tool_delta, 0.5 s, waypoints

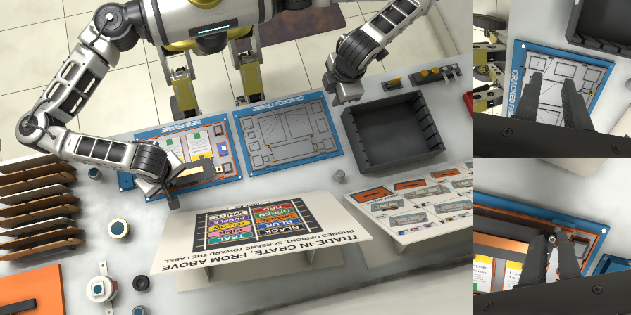R -197 961 224, -1 100 1, -74 0 -67, 14. L 225 878 426, 0 100 0, 24 0 -97, 25. Base. Camera 989, -2 96 29, 100 2 0

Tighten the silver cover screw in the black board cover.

R500501504500500498500 L500500500500500500500 B500500500
